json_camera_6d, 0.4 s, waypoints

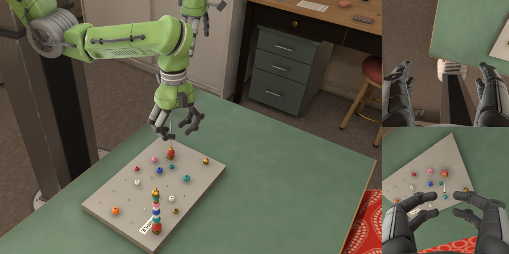R -36 17 917, 2 83 56, 88 -28 39, 26, tips 18 -21 131, 18 21 131, -18 21 131, -18 -21 131. L 8 -263 1112, -4 77 63, -34 59 -73, 126, tips 18 74 147, 18 -74 147, -18 -74 147, -18 74 147. Base. Camera 726, 4 -77 -63
{"right": {"position": [-0.036, 0.017, 0.917], "rotation": [-0.482, -0.479, 0.734, 0.876, -0.282, 0.391], "gripper": 0.026, "thumb": [0.018, -0.021, 0.131], "index": [0.018, 0.021, 0.131], "middle": [-0.018, 0.021, 0.131], "ring": [-0.018, -0.021, 0.131]}, "left": {"position": [0.008, -0.263, 1.112], "rotation": [0.938, 0.248, -0.242, -0.344, 0.586, -0.734], "gripper": 0.126, "thumb": [0.018, 0.074, 0.147], "index": [0.018, -0.074, 0.147], "middle": [-0.018, -0.074, 0.147], "ring": [-0.018, 0.074, 0.147]}, "base": [0.000, 0.000, 0.000]}

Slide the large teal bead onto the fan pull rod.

{"right": {"position": [-0.005, 0.121, 0.912], "rotation": [-0.355, -0.601, 0.716, 0.934, -0.199, 0.295], "gripper": 0.026, "thumb": [0.018, -0.021, 0.131], "index": [0.018, 0.021, 0.131], "middle": [-0.018, 0.021, 0.130], "ring": [-0.018, -0.021, 0.130]}, "left": {"position": [0.008, -0.262, 1.112], "rotation": [0.938, 0.248, -0.242, -0.344, 0.586, -0.734], "gripper": 0.126, "thumb": [0.018, 0.074, 0.147], "index": [0.018, -0.074, 0.147], "middle": [-0.018, -0.074, 0.147], "ring": [-0.018, 0.074, 0.147]}, "base": [0.000, 0.000, 0.000]}
